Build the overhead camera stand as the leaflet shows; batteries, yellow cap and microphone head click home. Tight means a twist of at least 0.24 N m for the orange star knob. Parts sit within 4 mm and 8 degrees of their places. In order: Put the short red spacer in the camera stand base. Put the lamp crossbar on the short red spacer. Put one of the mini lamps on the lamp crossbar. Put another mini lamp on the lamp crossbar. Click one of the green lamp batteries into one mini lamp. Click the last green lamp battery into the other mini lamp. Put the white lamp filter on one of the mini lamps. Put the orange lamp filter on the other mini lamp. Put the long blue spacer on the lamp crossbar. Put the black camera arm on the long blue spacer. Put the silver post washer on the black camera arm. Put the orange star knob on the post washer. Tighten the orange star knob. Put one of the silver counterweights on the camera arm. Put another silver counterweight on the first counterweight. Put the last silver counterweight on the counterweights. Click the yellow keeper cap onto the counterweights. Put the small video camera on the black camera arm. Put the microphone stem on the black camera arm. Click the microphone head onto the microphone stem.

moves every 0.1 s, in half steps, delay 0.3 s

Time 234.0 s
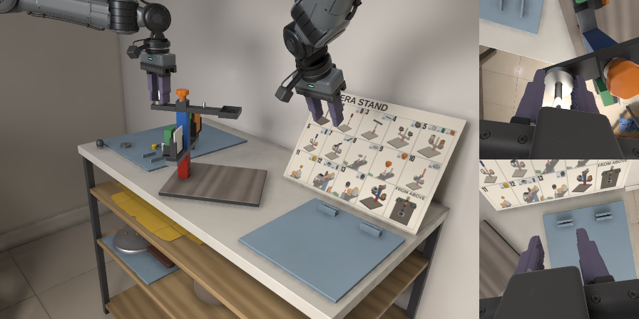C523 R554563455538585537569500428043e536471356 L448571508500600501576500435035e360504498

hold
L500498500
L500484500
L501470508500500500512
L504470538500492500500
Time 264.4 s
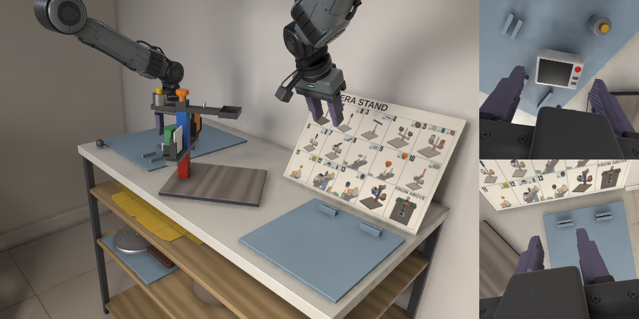C523 R554563455538585537569500428043e536471356 L448614552500600500593500464083e394514495

L500516500
hold
hold
L500500500500498500460
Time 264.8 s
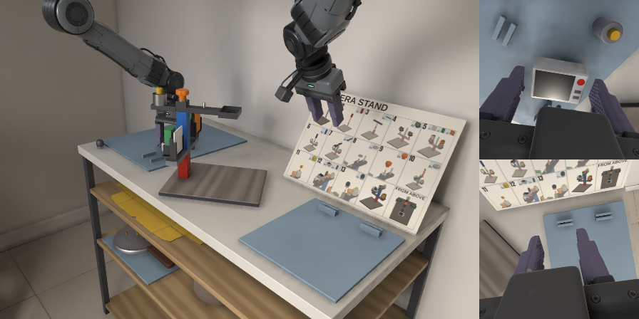C523 R554563455538585537569500428043e536471356 L449621552500600500593500464083e397514499

L500500500500498502460
L500500500500500500460
hold
L500500500500500500500
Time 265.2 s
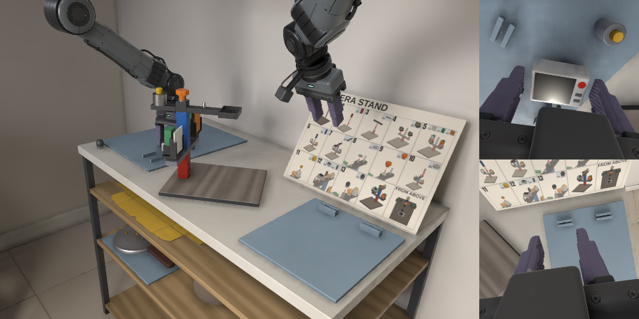C523 R554563455538585537569500428043e536471356 L448622552500600500593500464083e397514499

L502500500500500500460
L500500500500500500490
L500500500500500500490
L500500500500500500490
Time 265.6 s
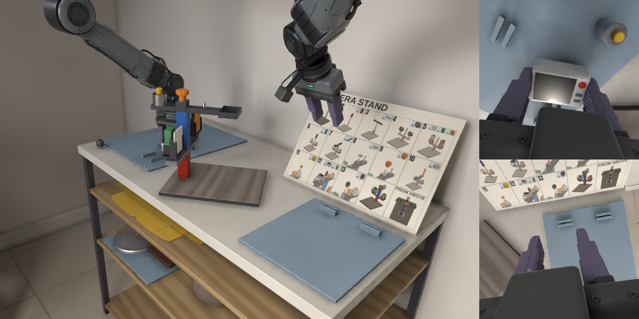C523 R554563455538585537569500428043e536471356 L448622552500600500593500464063e397514499

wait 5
L500484500
L500466500500498500500
L503444494500490500500
L511424487500480500500
L522406477500464500500
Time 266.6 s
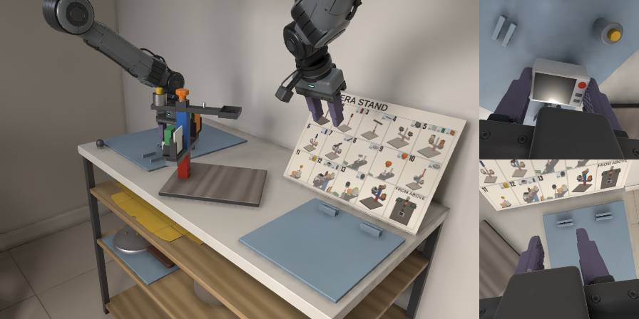C523 R554563455538585537569500428043e536471356 L449619553500600501593500464063e397514498

L529394471500450500500
L532388466500444500500
L532388466498444500500
L534388464498442500500
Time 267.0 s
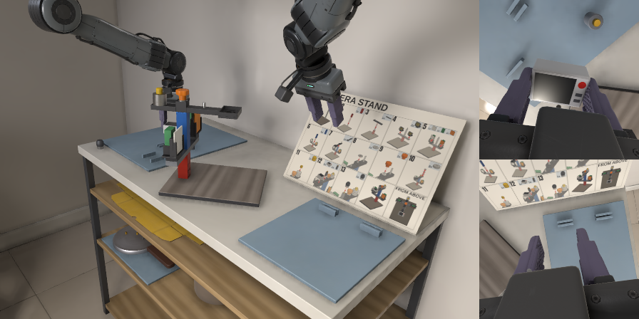C523 R554563455538585537569500428043e536471356 L452601549500600501599500485063e393513490

L540394461500442500500
L547408452500442500500e474500575
L552424444498440500500
L561442431498440500500
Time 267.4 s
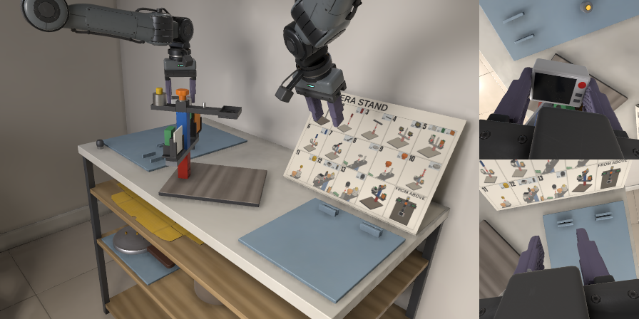C523 R554563455538585537569500428043e536471356 L458580542501600501597499523063e387512489

L570460424498440500500
L577478417498440500500
L583490412500442500500
L581496412500444498500
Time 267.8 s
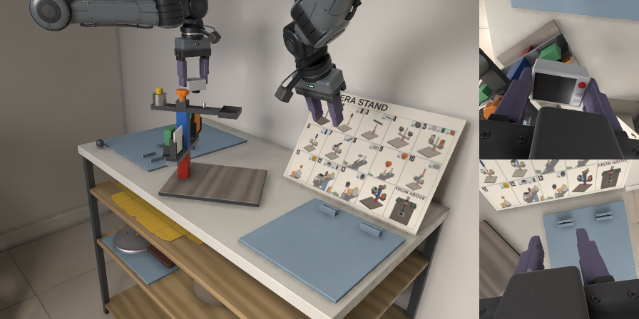C523 R554563455538585537569500428043e536471356 L469562530500600501578499563063e385512507

L575500419500448498500
L565502430498456500500
L552502446500466500500
L531512468500480498500
